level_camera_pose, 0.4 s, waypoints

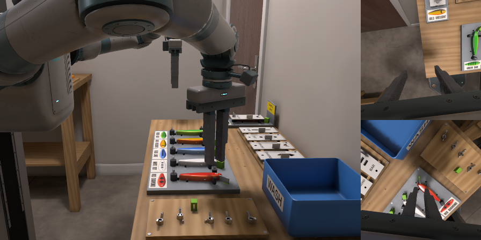R 80 291 684, 1 100 0, -84 0 -54, 19. L -21 215 1233, 0 100 0, 5 0 -100, 80. Base. Camera 350, 0 28 96, 100 0 0
R520573421501600500416500446019 L495554558500600500505500400080 B500500500

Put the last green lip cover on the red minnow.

R508574391500600500400500496019
